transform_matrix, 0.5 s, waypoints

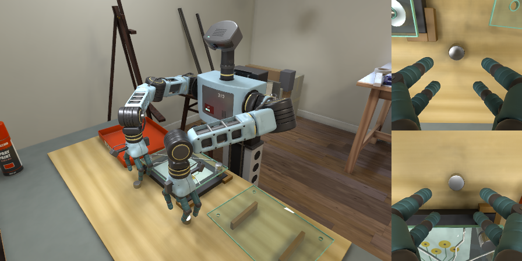R 563 32 76, 0 0 -100, 0 -100 0, 61, tips 19 -39 131, 19 37 131, -19 32 131, -19 -32 130. L 566 287 78, 0 0 -100, -1 100 0, 61, tips 19 39 131, 19 -38 132, -19 -31 131, -19 32 131. Base. Camera 871 707 613, -58 -67 -47, -74 67 -2
right matrix: 1.000 0.003 0.002 0.563 0.003 -1.000 -0.003 0.032 0.001 0.003 -1.000 0.076; gripper: 0.061; thumb: 0.019 -0.039 0.131; index: 0.019 0.037 0.131; middle: -0.019 0.032 0.131; ring: -0.019 -0.032 0.130
left matrix: -1.000 -0.006 0.003 0.566 -0.006 1.000 -0.003 0.287 -0.003 -0.003 -1.000 0.078; gripper: 0.061; thumb: 0.019 0.039 0.131; index: 0.019 -0.038 0.132; middle: -0.019 -0.031 0.131; ring: -0.019 0.032 0.131
base: 0.000 0.000 0.000

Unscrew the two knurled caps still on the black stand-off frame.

right matrix: 0.855 -0.519 0.000 0.544 -0.519 -0.855 -0.001 0.028 0.001 0.001 -1.000 0.116; gripper: 0.064; thumb: 0.019 -0.040 0.131; index: 0.019 0.040 0.131; middle: -0.019 0.039 0.131; ring: -0.019 -0.039 0.131
left matrix: -0.618 0.786 0.001 0.517 0.786 0.618 0.000 0.259 -0.001 0.001 -1.000 0.118; gripper: 0.064; thumb: 0.019 0.040 0.131; index: 0.019 -0.040 0.131; middle: -0.019 -0.039 0.131; ring: -0.019 0.039 0.131
base: -0.001 0.000 0.000
